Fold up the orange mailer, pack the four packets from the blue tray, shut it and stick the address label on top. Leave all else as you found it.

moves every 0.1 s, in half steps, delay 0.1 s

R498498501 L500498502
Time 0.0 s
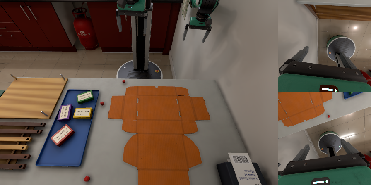C555 R493585398500600500401500516110e406542429 L586618433499600499401499515110e607588520

B503499502
R499498504 B511496505
B521492511
B532488516
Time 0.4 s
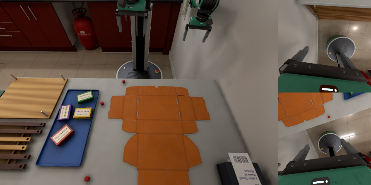C555 R493584396500600499401500515110e406542427 L586617432499600499401499514110e606588519

B541485520
B548483524
B553482527
B556481528
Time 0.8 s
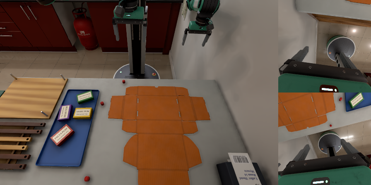C555 R492585378500600500400500508110e403542406 L582618419499600500400499507110e598588509

B558480529
L497498503 B556480528
B552482526
B547484524
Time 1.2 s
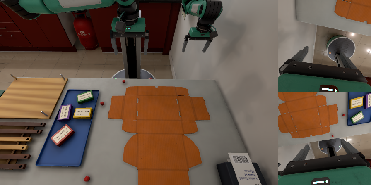C555 R493585354500600500400500500110e402542375 L579618403499600500400499499110e587588495

B540486520
B531489515
B521492511
B510496506
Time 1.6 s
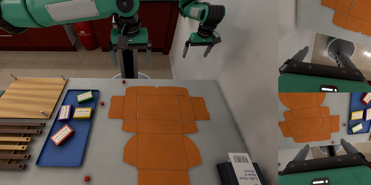C555 R495585339500600500400500494110e403542352 L578618393499600500400499493110e580588484

hold
hold
hold
hold
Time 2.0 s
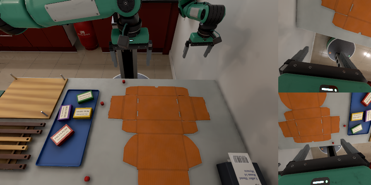C555 R495584339500600500400500493110e403542349 L578617393499600499400499493110e579588483

hold
hold
hold
hold
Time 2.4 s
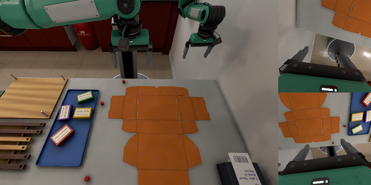C555 R495585338500600500400500494110e403542349 L578618392499600500400499493110e579588482

R527542499500504484460 L493500455500502500460e544496449
R558586490500506467460 L487504404500502502460e582488399
R570606485502506461460 L489508384500502502460e589480378
R572604485502508459477 L489508384500504502479e572476378
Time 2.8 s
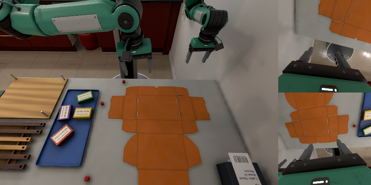C555 R503597337515599500401515496072e403548352 L576618379499600499400499494070e588587472

R568602491500508459500 L487504389500504502500e535488381
R564592494500508461500 L485502391
R538558497498504475500 L483504388499502504500
R513520499499502489500 L486506387499504504500
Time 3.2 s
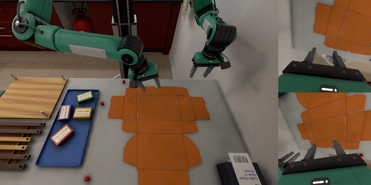C555 R517617334540592500408540501060e405563361 L574620355497600500400497496060e596585447

L488506387
L487506389498504501500
L486504387
L485504389498504501500
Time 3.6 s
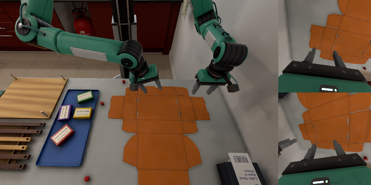C555 R518618334542591499409542502060e406565363 L572622330495600500400495499060e590585424

L486504387498504501500
L487504398500502502500
L490502435
hold
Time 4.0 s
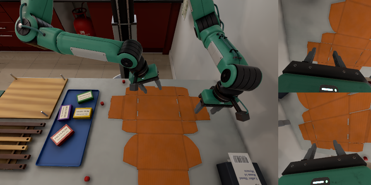C555 R518618334542591499409542502060e406565363 L569624307494600501400494501060e582579402

hold
hold
hold
L498498500
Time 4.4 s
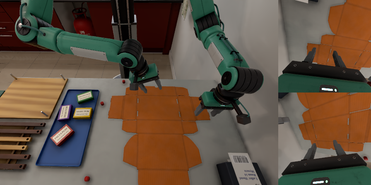C555 R518618334542591499409542502060e406565363 L569624307494600500400494501060e581578399

R496498501 L496496499
hold
hold
hold
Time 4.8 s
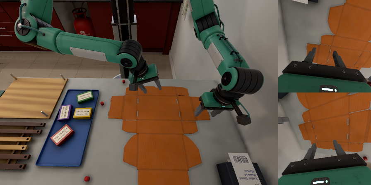C555 R518618334542591499409542502060e405565363 L569624306494600500400494501060e581578399

R498498501 L498498501
hold
R498502501 L498502501
R498514501e502518500 L498514501e497516497
R498532501e502536500 L497532503e497534495
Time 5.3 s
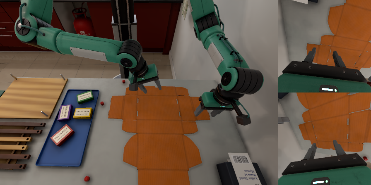C555 R518619334542591499409542502060e405565363 L569624306494600500400494501060e581578399

R498546501e502546500 L497546503e497544497
R500550502e504544501 L500548502e495542497
R499548504e504542501 L500546502e495542497
R498540501e502540499 L498538501e497540495
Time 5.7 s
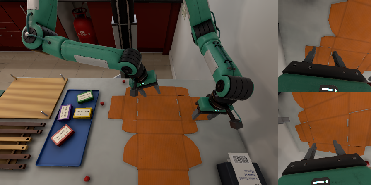C555 R518628334542591499409542502060e406574363 L569633306494600500400494501060e580587399

R498532501e500540498 L498532501e500538494
R498518501e501532496 L498518501e501532494
hold
hold
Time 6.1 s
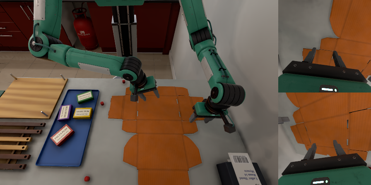C555 R518635334542591499409542502060e405582363 L569641306494600500400494501060e581595399

hold
hold
hold
R500538500 L494534500500502500500
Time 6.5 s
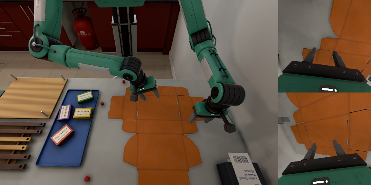C555 R517635334542591499409542502060e405582363 L569641306494600500400494501060e581596399

R500574500 L491566502
R500576500500502500500 L491566504
R498556500 L493542502
R498540501 L495528503
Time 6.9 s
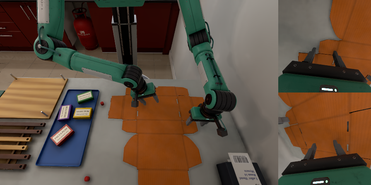C555 R518647333542591499409542502060e407586366 L567651306494600501400494502060e578597400

R498528501 L495522503
R500518502 L498512501
R500516502
hold
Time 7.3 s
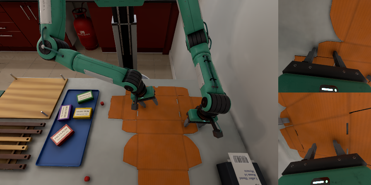C555 R518652333542591498409542502059e409587367 L567655307494600500400494502060e577598400

hold
L490504499
L482502499
L482502499
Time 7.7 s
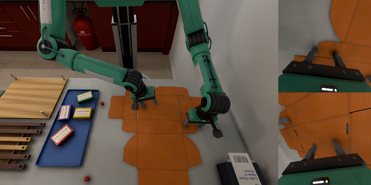C555 R518652333541591499409541502059e409587366 L567656306495600500400495502061e577598399

L489498501
L491486502
L487470501
L483462502
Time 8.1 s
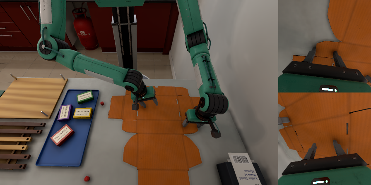C555 R518652333541591499409541502059e409587366 L565655306495600500400495502061e576598399

L479462501
L473466501
L473472501
L495494503
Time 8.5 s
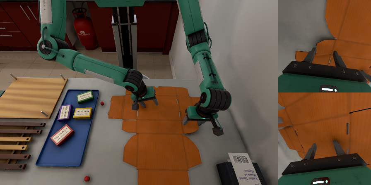C555 R518652333541591499409541503059e409587366 L563647306495600500400495502062e577598399

L518522503
L527542501
L522546502
L501528502
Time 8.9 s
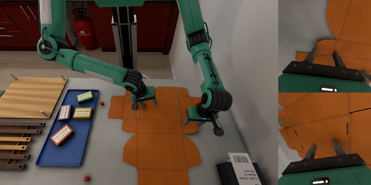C555 R518652333541591499409541503059e409587366 L565650306494600500400494502060e577597399

L483502502
L469472500
L463454501
L444460502
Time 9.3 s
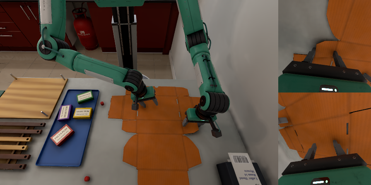C555 R518652333541591499409541503059e409587366 L564652306495600500400495502061e576598399

L429476503
L419492502
L421502501
L421518501
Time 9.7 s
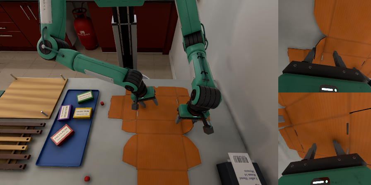C555 R518652333541591498409541503059e409587366 L552645307495600500400495502060e572599398

L432520501
L446530503
L462536503
L481524501
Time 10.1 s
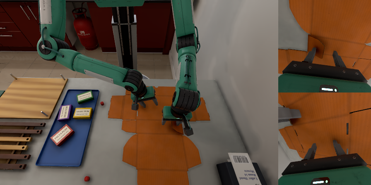C555 R518652333541591499409541503059e409587366 L537650307494600500400494502060e563601397

hold
L500500502
hold
hold
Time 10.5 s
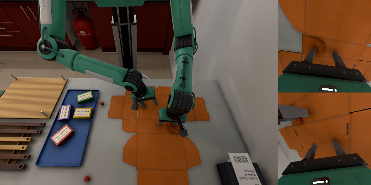C555 R518652333541591499409541503059e409587366 L534653307494600500400494502060e562602397

hold
L517474498
L536448497
L557446496
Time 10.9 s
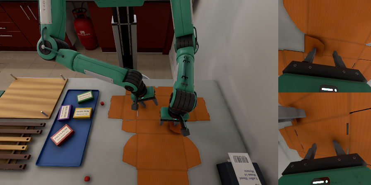C555 R518652333541591499409541503059e409587366 L537649307494600500400494502060e563602397

L570462501
L570472518
L558478540
L538488570
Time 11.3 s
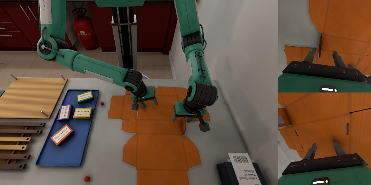C555 R518652333541591499409541503059e409587366 L551641309494600500400494502060e571600398

L522498590
L520510598
L525520597
L530526594
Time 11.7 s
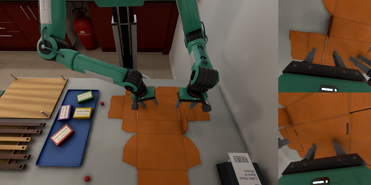C555 R518652333541591499409541503059e409587366 L557642328494600500400494502060e580604415

L531530590
L530532592
L529530588
L526530577
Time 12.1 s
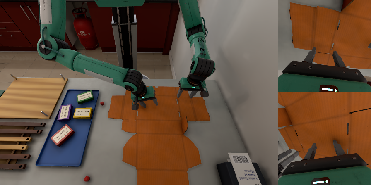C555 R518652333541591499409541503059e409587366 L564649348494600500400494502060e587606435

L520530561
L508530535
L501526513
L498516501
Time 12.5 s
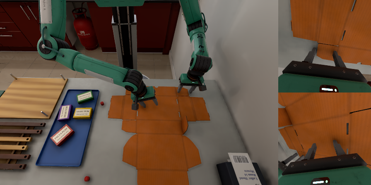C555 R518652333541591499409541502059e409587366 L567655359494600500400494502060e591605449

hold
hold
L492504500500502502500
L487502501
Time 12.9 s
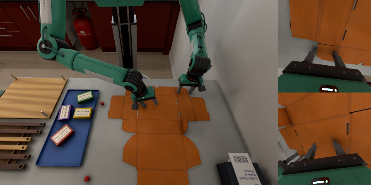C555 R518652333541591499409541502059e409587366 L567656359495600500400495501060e591605449

L487502501
L489500501
L489486501
L487472501
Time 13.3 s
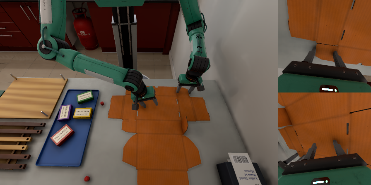C555 R518652333541591499409541502059e409587366 L566655359495600500400495502061e590606449

L484464500
L480464499
L473466499
L473472499
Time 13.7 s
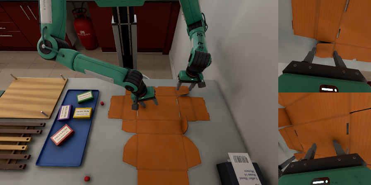C555 R518652333541591499409541502059e409587366 L564648359495600500400495502061e591605448

L494496499
L519522499
L527542499
L521546499
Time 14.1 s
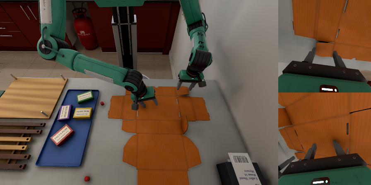C555 R517652333541591499409541502059e409587366 L566649359494600500400494502060e591605448

L500528500
R500514502 L481504501
L471474501
L463456501
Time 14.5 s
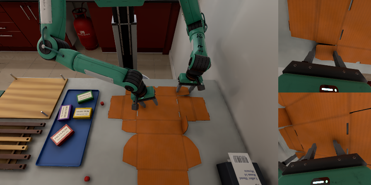C555 R518652333541591499409541502059e409587366 L565653359494600500400494502061e591606449

L444460500
L428476500
L419490502501502502500
L421502502
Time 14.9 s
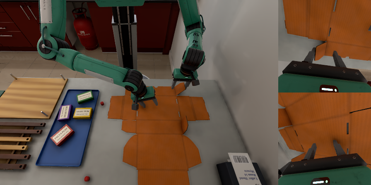C555 R517652333540591499409541502059e409587366 L554646359495600500400495502060e588607446

L425510502
L431520503
L446530503
L462536503
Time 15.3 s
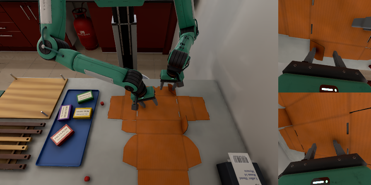C555 R517652333541591499409541502059e409587366 L539649359494600500400494503060e579611443

L479526501
hold
L500502500
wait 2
L516472500
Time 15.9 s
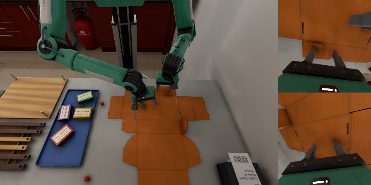C555 R517652333541591499409541502059e409587366 L535653359494600500400494502060e576613443

L535446501500498500500
L560446499
L571462496
L557472469
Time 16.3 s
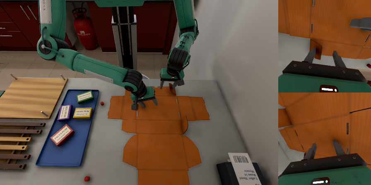C555 R517652333541591499409541502059e409587366 L542645359494600500400494502060e581611443

R500510502 L530482440500500502500
R486484497500500500500 L502494420500500506500
R468460488500500506500 L478508416500500515500
R440462470501500521500 L448522429500500531500
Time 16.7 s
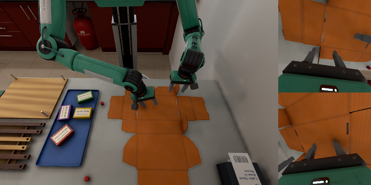C555 R516651333540592499408540502060e408586366 L550641348492600500400492502060e583608434

R414482455500500533500e487462472 L431530447499500543500
R406496449501498537500e494464474 L435534463499498543500
R409502446501498535500 L451534473497498534500
R420514440501500527500 L472534487499500518500
